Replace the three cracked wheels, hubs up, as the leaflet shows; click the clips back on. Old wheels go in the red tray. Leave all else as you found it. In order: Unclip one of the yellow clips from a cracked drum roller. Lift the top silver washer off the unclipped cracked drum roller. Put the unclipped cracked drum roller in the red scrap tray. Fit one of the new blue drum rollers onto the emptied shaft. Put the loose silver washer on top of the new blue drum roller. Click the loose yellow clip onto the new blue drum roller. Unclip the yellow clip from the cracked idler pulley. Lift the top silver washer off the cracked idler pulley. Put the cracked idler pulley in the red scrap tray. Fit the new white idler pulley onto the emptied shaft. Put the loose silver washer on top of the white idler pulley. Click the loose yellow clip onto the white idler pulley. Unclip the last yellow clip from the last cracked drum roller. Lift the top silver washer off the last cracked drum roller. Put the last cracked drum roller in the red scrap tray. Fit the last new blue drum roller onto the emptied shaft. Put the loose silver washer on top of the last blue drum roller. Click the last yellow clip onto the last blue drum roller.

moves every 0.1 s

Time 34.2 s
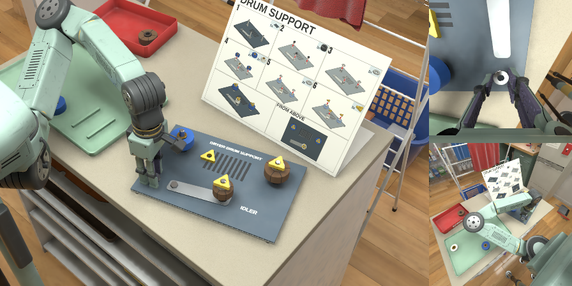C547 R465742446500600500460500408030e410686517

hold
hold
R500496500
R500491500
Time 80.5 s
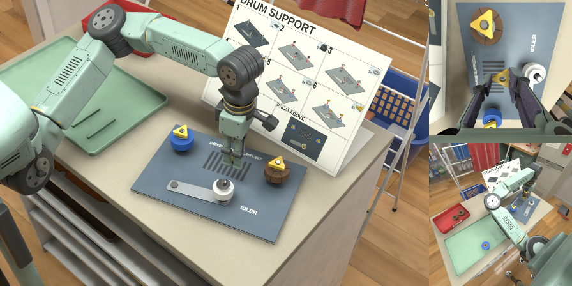C547 R512726447500600500459500409032e443684503

R485478464
R485488465
R487495471
R492503481
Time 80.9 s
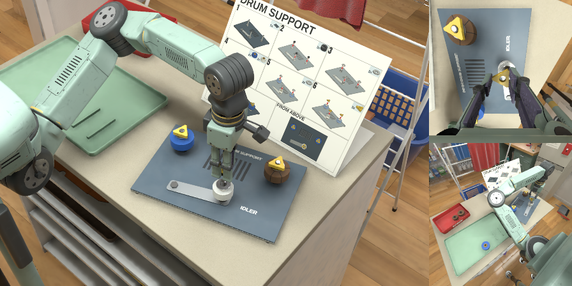C547 R506721433500600501459501409032e446679498

R496509490
hold
R499503499
hold
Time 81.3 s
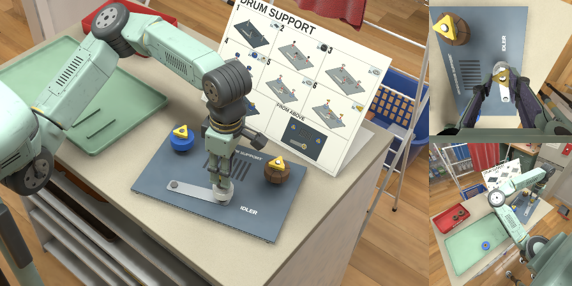C547 R506723432500600500459500409032e447680498

hold
R501503500
R501505500
R500508500
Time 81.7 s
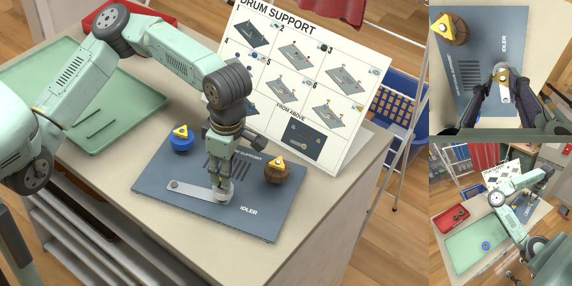C547 R506725432500600500459500409032e447680498

R500509500
R500510500
R501512500
R500511500
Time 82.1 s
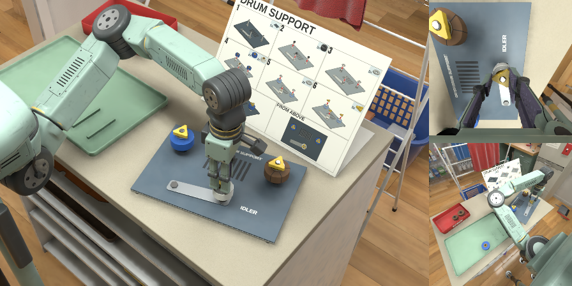C547 R506728432500600500459500409032e447682499

R500513500
R500513500
R501513500
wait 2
R501506500
R501499500
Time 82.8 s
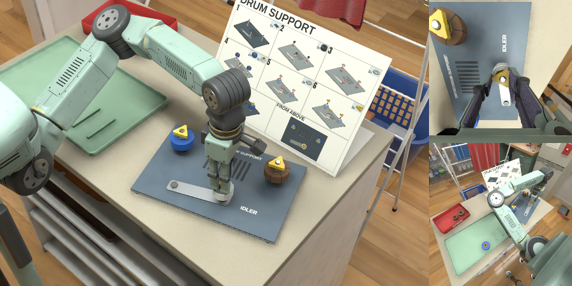C547 R506728432500600500459500409032e447682499

R501498499
hold
hold
R501499500499500500540
R501500500499500500540
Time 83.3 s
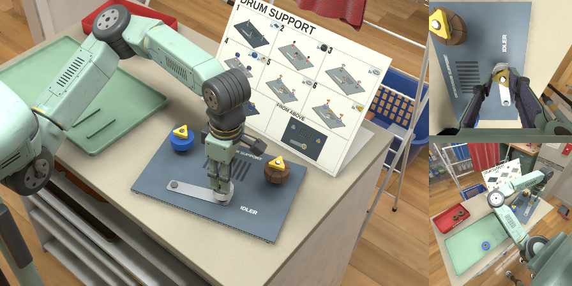C547 R506728432500600500459500409033e447682499

R500500500500500500540
R500500500500500500540
R500498500500500500540
R500495500500500500533
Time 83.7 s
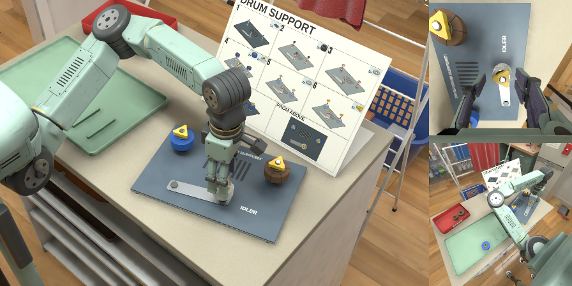C547 R506728432500600499459500409063e447682499

R500492500
R501490500
R507490503
R516490507
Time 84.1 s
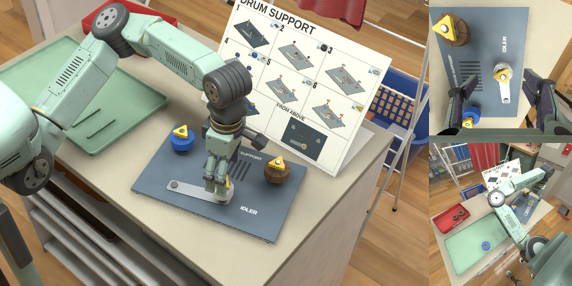C547 R507724432500600500459500409087e447680498

R528494512
R537497517
R543499520
R544499520
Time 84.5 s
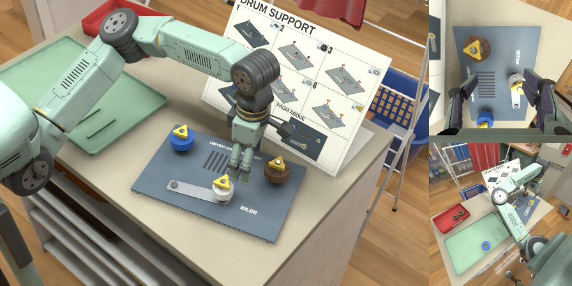C547 R521722439500600499459499409087e452682494

R539500517
R533501515
R523504511
R514507506
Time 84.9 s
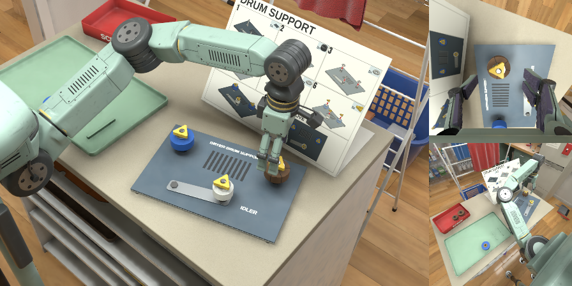C547 R535722445499600499459499409087e459684488

R507506503
R503502501501499500500
hold
R500500500500500500500
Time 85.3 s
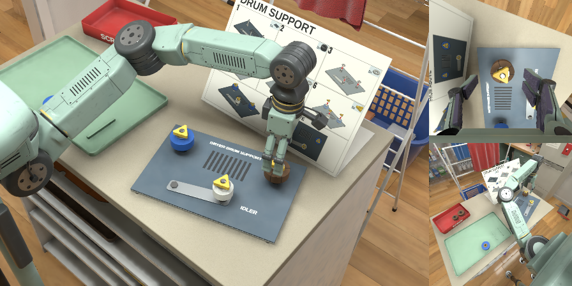C547 R537723446499600500460500408087e460684488

R499500500
R499501500500500500460
R500506500500500500460
R500512500500500500460
